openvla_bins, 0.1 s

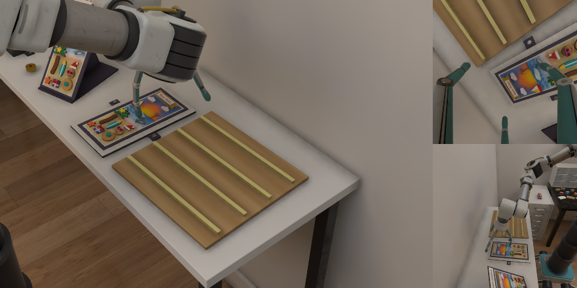R -111 -127 1488, 17 65 74, -92 -15 35, 175, tips 0 -96 200, 83 49 199, -83 48 200. Base. Camera 925, 0 -76 -65

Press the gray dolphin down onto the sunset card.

125 128 131 128 128 128 255 128 128 128 128 128 128 128 128 128 128 128 128
